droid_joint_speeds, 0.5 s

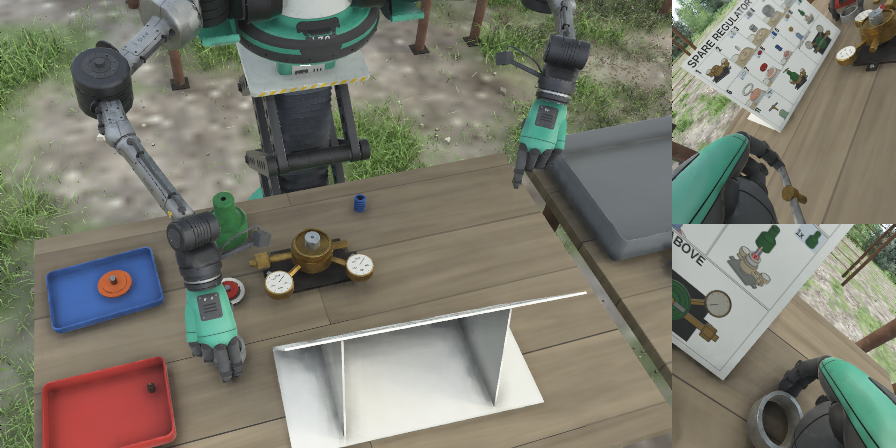R joints 94 50 -99 73 72 -45 33, 671 -311 22, -1 0 -100, 100 -1 -1, 68, tips 15 5 124, 24 88 125, 6 89 125, -10 41 66, -21 39 59. L joints 74 78 -58 110 91 -63 -5, 504 288 142, -1 0 -100, -82 58 1, 43, tips 15 -8 125, 15 -85 125, 6 -45 63, -10 -43 56, -22 -42 51. Torso joints 227. Base. Camera 1217 -322 982, -61 21 -76, 29 96 4

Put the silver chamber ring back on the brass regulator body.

[0.00, 0.00, 0.00, -0.01, 0.00, 0.00, 0.00, 0.42, 0.000, 0.012, 0.000, 0.000, -0.017, 0.000, 0.000, -0.015, 0.000, 0.000, 0.000, 0.000, 0.000, 0.000, 0.000, 0.00, 0.00, 0.00, 0.00, 0.00, 0.00, 0.00, 0.71, 0.000, 0.000, 0.000, 0.000, 0.000, 0.000, 0.000, 0.000, 0.000, 0.000, 0.000, 0.000, 0.000, 0.000, 0.000, 0.000, 0.000, 0.000, 0.000]
